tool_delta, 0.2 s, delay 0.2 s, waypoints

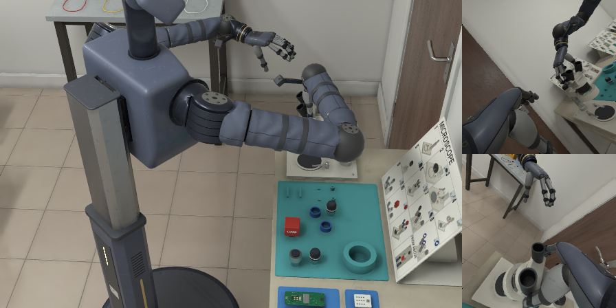R 215 1242 1602, 7 100 -1, 11 0 99, 89, tips 14 -4 125, 24 100 126, 7 99 126, -10 43 56, -22 42 51. L 124 1225 1835, 57 76 -31, -64 65 42, 96, tips 15 12 123, 21 -106 124, 4 -106 125, -13 -107 122, -28 -104 102. Base. Camera 2255, -2 66 75, 100 3 0

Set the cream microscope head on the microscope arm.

R501499507500498499485t502548497i500479503m498474498r501499499l501499501 L501500499500500499500 B500500500
